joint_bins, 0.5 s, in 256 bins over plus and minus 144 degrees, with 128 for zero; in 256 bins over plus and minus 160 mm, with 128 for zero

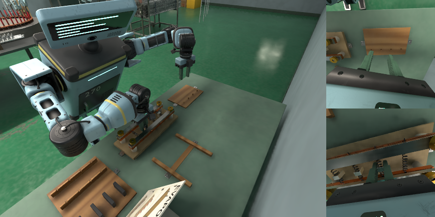R joints 113 16 -86 107 84 -94 91, 424 -6 42, -1 0 -100, 0 -100 0, 16. L joints 134 77 -89 121 100 -101 -150, 409 375 154, 0 0 -100, 26 97 0, 41. Torso joints 352. Base. Camera 881 -410 674, -48 59 -65, 79 62 -2

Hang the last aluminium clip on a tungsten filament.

128 128 128 128 128 128 128 70 128 128 128 128 128 128 128 96 128 128 128 128
